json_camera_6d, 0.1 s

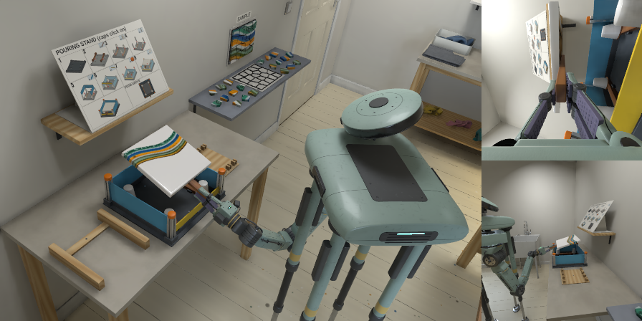R -149 125 1607, -76 -64 14, -38 60 70, 14. Base. Camera 2085, 11 -78 -62
{"arm": {"position": [-0.149, 0.125, 1.607], "rotation": [0.531, -0.476, 0.701, -0.381, 0.605, 0.700], "gripper": 0.014}, "base": [0.000, 0.000, 0.000]}

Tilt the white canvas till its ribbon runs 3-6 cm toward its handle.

{"arm": {"position": [-0.152, 0.129, 1.611], "rotation": [0.532, -0.479, 0.698, -0.473, 0.516, 0.714], "gripper": 0.000}, "base": [0.000, 0.000, 0.000]}
